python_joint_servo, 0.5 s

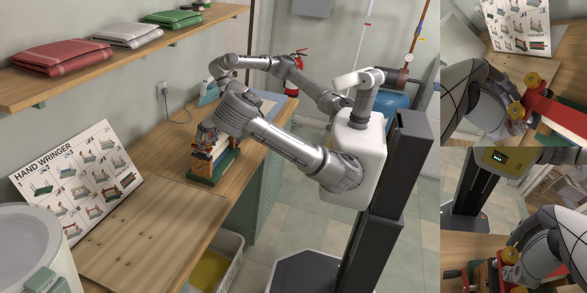R joints 93 57 -65 94 141 -95 -79, 559 -144 1057, 1 1 -100, -79 61 0, 31, tips 15 27 134, 25 74 135, 6 74 135, -11 43 71. L joints 117 49 -94 122 93 -99 144, 576 105 1057, 0 -1 -100, -61 -79 0, 31, tips 15 -27 134, 26 -74 135, 7 -74 135, -11 -44 71. Torso joints 625. Base. Camera 164 1111 1747, 28 -79 -54, -93 -35 3
right.servo_j([1.615, 0.992, -1.133, 1.634, 2.453, -1.661, -1.372])
right.gripper.move(0.031)
right.move_thumb(0.015, 0.027, 0.134)
right.move_index(0.025, 0.074, 0.135)
right.move_middle(0.006, 0.074, 0.135)
right.move_ring(-0.011, 0.043, 0.071)
left.servo_j([2.049, 0.858, -1.644, 2.133, 1.621, -1.725, 2.507])
left.gripper.move(0.031)
left.move_thumb(0.015, -0.027, 0.134)
left.move_index(0.026, -0.074, 0.135)
left.move_middle(0.007, -0.074, 0.135)
left.move_ring(-0.011, -0.044, 0.071)
torso.move(0.625)
base.move(0.000, 0.000, 0.000)

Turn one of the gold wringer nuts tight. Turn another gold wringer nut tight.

right.servo_j([1.635, 0.981, -1.157, 1.619, 2.467, -1.682, -1.397])
right.move_middle(0.006, 0.075, 0.135)
left.servo_j([2.064, 0.842, -1.659, 2.117, 1.645, -1.732, 2.532])
left.move_thumb(0.014, -0.027, 0.133)
left.move_middle(0.007, -0.075, 0.135)
